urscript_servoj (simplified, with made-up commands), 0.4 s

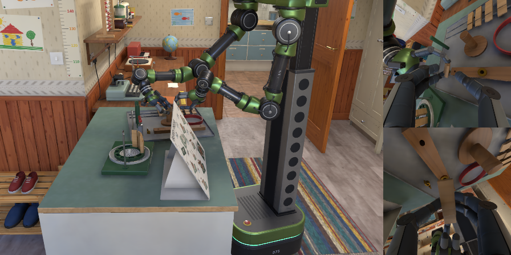R joints -6 42 53 41 -110 145, 580 -86 134, -71 0 -71, -30 -91 29, 20, tips 0 -17 144, 12 19 146, -12 20 146. L joints -22 1 119 26 -103 7, 524 -54 174, 62 -60 -51, -66 -4 -75, 29, tips 0 24 145, 12 -23 147, -12 -22 146. Torso joints 640. Base. Camera 993 1627 790, -28 -87 -39, -95 30 2
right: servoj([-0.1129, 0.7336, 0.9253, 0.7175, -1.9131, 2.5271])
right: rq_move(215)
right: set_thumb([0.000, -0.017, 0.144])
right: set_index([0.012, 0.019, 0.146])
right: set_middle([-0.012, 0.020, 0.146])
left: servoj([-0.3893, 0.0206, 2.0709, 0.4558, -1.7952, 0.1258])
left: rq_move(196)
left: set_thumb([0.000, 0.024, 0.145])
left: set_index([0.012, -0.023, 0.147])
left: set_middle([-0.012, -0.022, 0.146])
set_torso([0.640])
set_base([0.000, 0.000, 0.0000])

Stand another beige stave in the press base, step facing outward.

right: servoj([-0.1127, 0.7346, 0.9235, 0.7176, -1.9121, 2.5265])
right: rq_move(245)
right: set_thumb([0.000, 0.007, 0.133])
right: set_index([0.012, -0.003, 0.137])
right: set_middle([-0.012, -0.001, 0.137])
left: servoj([-0.4195, 0.0601, 1.9992, 0.4058, -1.7772, 0.1163])
left: rq_move(230)
left: set_thumb([0.000, 0.015, 0.145])
left: set_index([0.012, -0.013, 0.147])
left: set_middle([-0.012, -0.014, 0.147])
set_base([0.000, 0.000, 0.0001])
